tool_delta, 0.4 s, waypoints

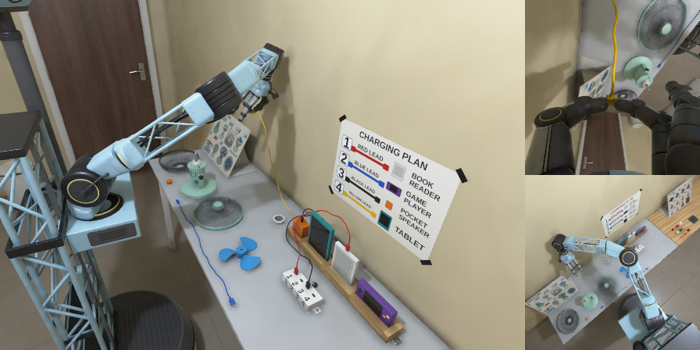R -37 508 1432, -30 94 16, -69 -10 -72, 9, tips 0 -19 158, 30 96 175, 0 13 162, -30 96 175. Base. Camera 940, 1 52 86, 100 -2 0

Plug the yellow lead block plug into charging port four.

R461509436499507493491t500517489i500498501m500474482r500498501 B500500500
